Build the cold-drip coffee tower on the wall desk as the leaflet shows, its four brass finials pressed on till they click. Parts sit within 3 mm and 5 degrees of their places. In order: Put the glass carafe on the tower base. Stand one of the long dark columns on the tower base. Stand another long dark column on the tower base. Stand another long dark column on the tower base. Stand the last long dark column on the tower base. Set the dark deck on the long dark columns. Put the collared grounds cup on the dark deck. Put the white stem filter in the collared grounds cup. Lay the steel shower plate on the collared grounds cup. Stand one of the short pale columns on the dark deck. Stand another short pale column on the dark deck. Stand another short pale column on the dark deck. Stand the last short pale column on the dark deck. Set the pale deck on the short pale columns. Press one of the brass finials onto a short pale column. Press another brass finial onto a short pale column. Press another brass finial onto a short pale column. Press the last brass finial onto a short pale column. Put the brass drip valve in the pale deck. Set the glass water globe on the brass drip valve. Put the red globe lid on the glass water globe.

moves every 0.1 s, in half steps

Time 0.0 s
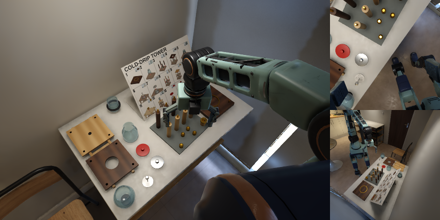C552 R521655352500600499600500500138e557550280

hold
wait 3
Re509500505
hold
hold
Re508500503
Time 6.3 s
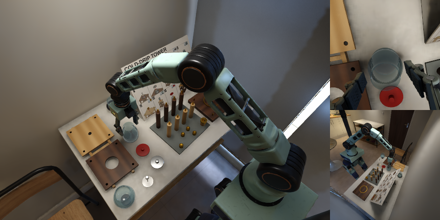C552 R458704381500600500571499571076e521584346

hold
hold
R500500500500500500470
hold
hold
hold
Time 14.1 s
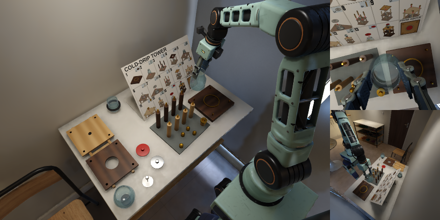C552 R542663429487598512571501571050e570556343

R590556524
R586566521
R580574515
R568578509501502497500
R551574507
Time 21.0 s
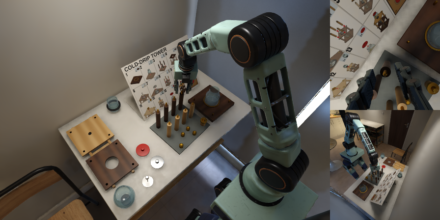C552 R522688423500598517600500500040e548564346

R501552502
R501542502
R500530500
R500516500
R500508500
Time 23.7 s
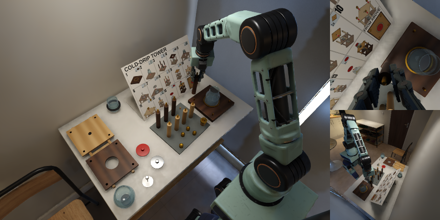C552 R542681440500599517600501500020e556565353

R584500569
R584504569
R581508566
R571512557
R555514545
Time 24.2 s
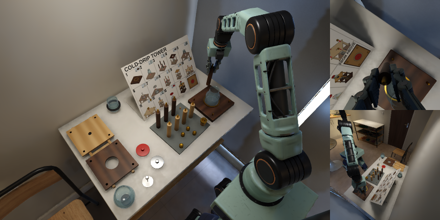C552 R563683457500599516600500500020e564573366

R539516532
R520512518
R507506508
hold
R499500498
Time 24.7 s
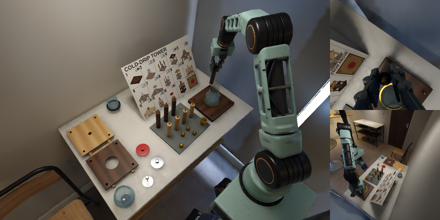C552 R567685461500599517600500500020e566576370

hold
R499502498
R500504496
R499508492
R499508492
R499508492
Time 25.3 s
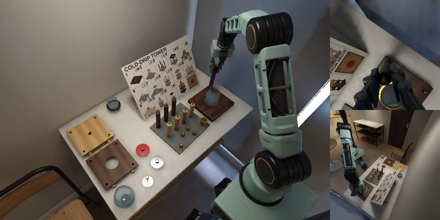C552 R567687459500599517600500500020e566576370

R501508493
R501508497
R500510500
R500512500
R500512500
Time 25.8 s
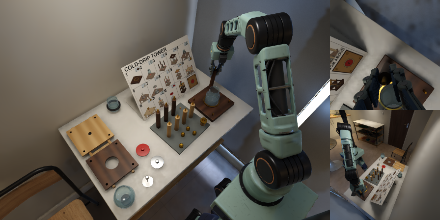C552 R567689458500599517600500500020e566576370

R500510500
R500510500
R500510500
R500510500
R500508500
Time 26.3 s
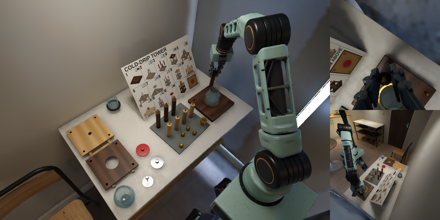C552 R567692459500599517600500500020e565577371

R502508499
R502506499
R500506500
R500504500
R500504500
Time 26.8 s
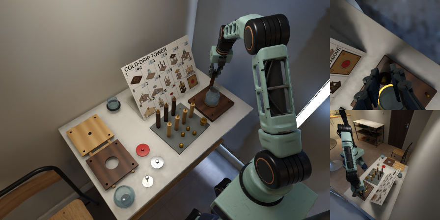C552 R567694458500599517600500500020e566578372

R500506500
R500508500
R500500500
hold
hold
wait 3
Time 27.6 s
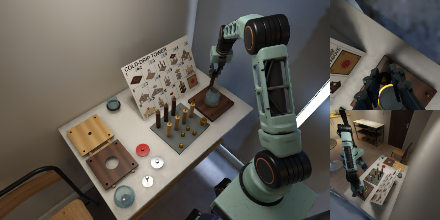C552 R567694458500599517600500500020e566578372

R500500500500500500516
hold
hold
hold
hold
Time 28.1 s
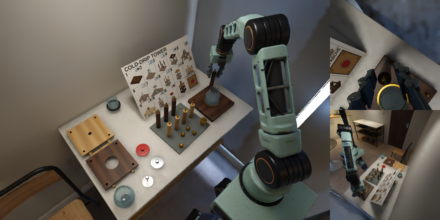C552 R567694458500599517600500500037e566578372

R500488500
R500474500
R500458500
R500448500
R500444500
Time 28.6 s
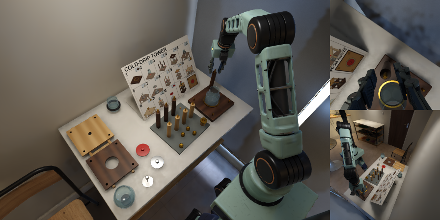C552 R567684458500598517600500500036e566575369

R497444499
R483458485
R465474471
R448486458
R438490450500500500503
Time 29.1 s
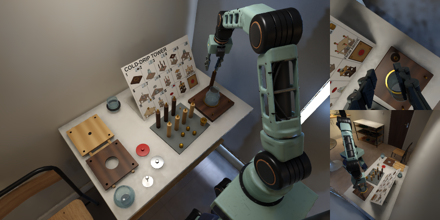C552 R559675451500598518600500500037e564569361

R432494444
R425496438
R422498437
R422500437
R423500438
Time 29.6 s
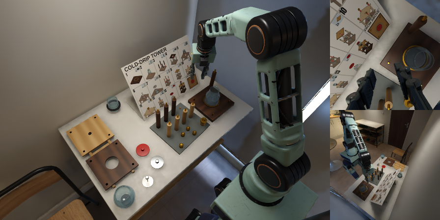C552 R538675434500598518600500500040e557562349

R422502437
R424502436
R425504438
R429506443
R438508450
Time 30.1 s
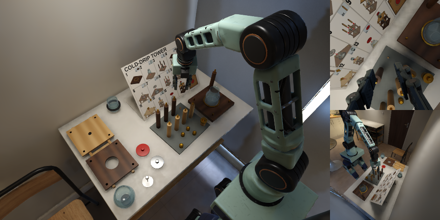C552 R518676418501598518600499500040e552560339

R454512462
R471512477
R487508488
R496504495
hold
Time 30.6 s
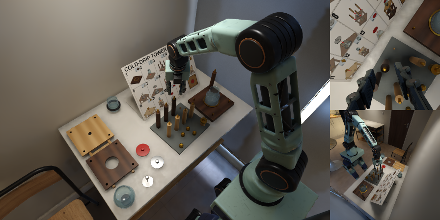C552 R513678413501598517600499500040e549560337

hold
R498514501
R496530502499500503500
R497544503
R501552502
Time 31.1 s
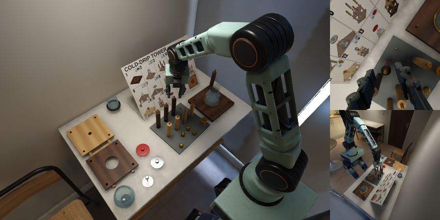C552 R512685413499599517600501500040e547562340

R501556502
R499552503
R501540502
R500530500
R500518500
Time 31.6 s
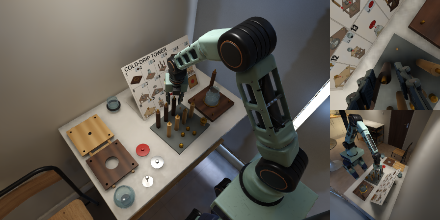C552 R512697414499599517600501500040e543567345

R500510500
hold
hold
hold
R500500500500500500473
hold
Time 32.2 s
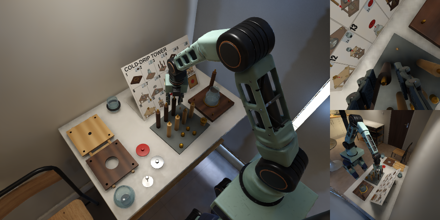C552 R512697414499599517600501500036e542567346

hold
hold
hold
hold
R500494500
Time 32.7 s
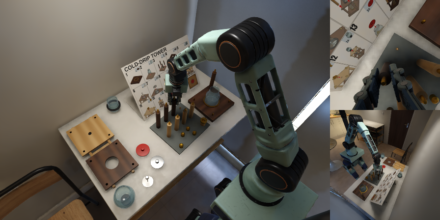C552 R512697414499599517600501500020e542567346

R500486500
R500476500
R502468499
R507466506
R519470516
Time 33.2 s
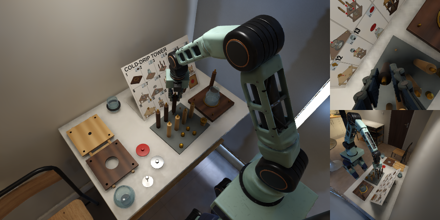C552 R513691414499599517600501500022e545564343

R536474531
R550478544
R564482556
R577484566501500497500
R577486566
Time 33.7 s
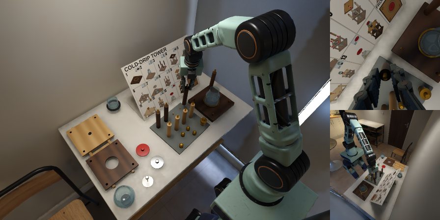C552 R530684429500599517600500500021e552564348

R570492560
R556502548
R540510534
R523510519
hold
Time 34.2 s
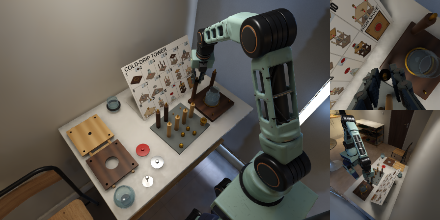C552 R541685439499599517600501500021e557566355

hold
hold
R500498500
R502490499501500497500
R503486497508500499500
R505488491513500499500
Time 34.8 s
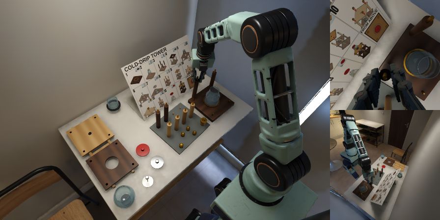C552 R542683439500598520600500500021e557565354

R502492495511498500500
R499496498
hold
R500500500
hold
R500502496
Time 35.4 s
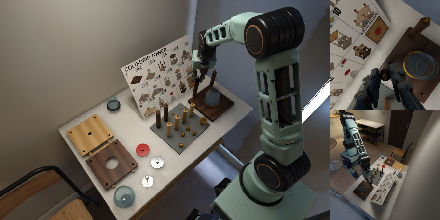C552 R542682438500597524600500501021e557563351

R501502491
R500502489
R500504489
R501506491
R500508496
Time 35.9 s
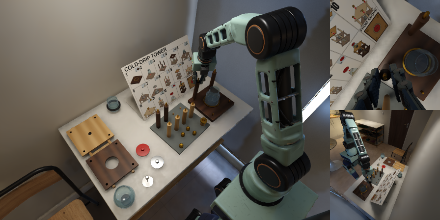C552 R542683435500597524600500501021e557563350

R499510498
R500510500
R500510500
R500510500
R500510500
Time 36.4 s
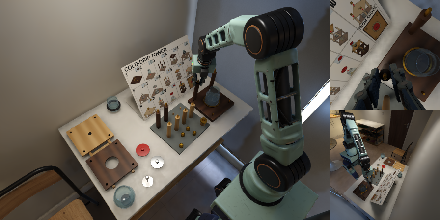C552 R542686435500597524600500501021e557563351

R499510498
R499508498
R500506500
R500506500
R500506500
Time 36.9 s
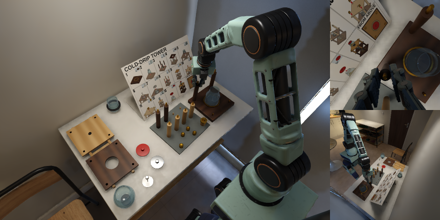C552 R542688435500597524600499501021e556564352

R500506500
R500504500
R500506500
hold
R500500500
hold
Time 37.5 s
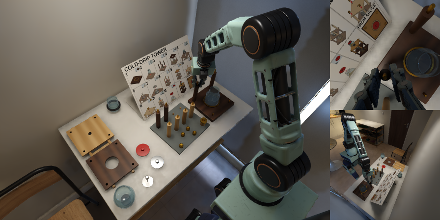C552 R542689435500597524600500501021e556564352

hold
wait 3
R500500500500500500515
hold
hold
hold
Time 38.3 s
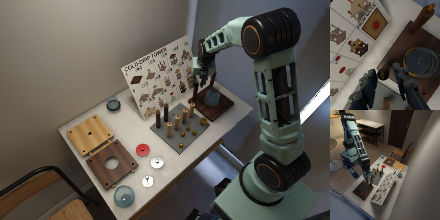C552 R542689435500597524600500501036e556564352

R500498500
R500486500
R500472500
R500458500
R502448499
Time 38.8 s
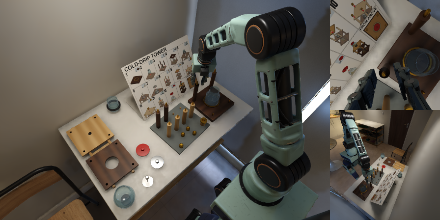C552 R542683435500597524600500501036e557562349

R502444499
R497446497
R481462486498502501500
R462478470
R443492456496500500500
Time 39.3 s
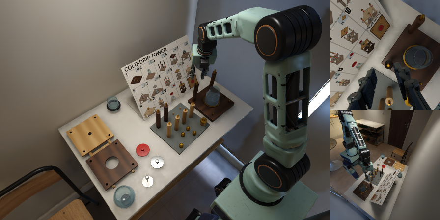C552 R538671432500597524600500500036e559558342

R433500447496500500504
R426506441496500500500
R420508436496500500500
R417512434496500502500
R420516436494500502500
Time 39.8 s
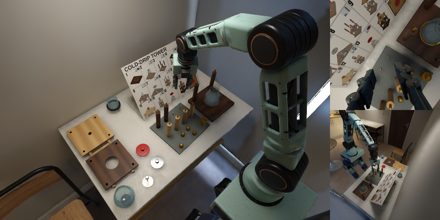C552 R518673415500598520600500500040e554558336

R429516443
R440516453496500500500
R455518464
R472518479
R487512488
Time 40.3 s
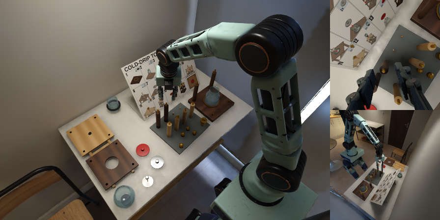C552 R503677404501598517600499500040e547559334

hold
hold
hold
R499514503498500501500
R497530503
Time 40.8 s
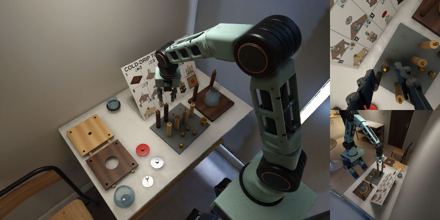C552 R503679403500599517600500500040e547560334

R497544503
R501552502501500502500
R501556502
R501554502
R498542501
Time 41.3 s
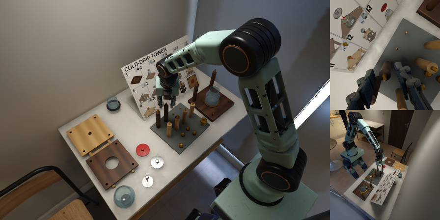C552 R503693404499599517600501500040e541565339

R500528500
R500518500
R500510500
hold
hold
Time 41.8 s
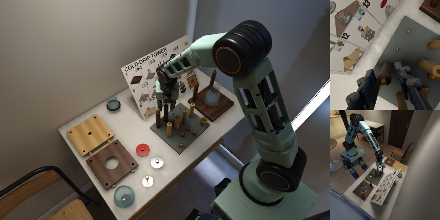C552 R503697404499599517600501500040e539566341

hold
R501500502500500500473
hold
R500500500
hold
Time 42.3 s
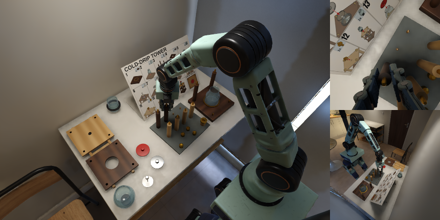C552 R503697404499599517600501500021e539566341

hold
hold
R500494500
R500486500500500500490
R500476500
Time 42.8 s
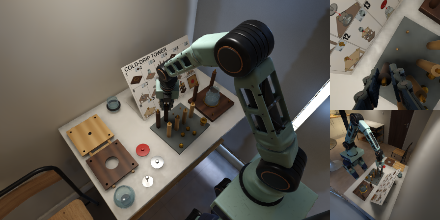C552 R503695404499599517600501500020e540566341

R500468500
R501460502
R504454500499502498500
R512444504499504498500
R523434508500504500500
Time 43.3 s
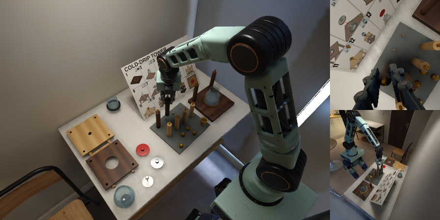C552 R504682405500599517600500498020e545561336

R538424513500506500500
R555418519500506500500
R570420523500506500500
R583426529499508498500
R588440531499508498500
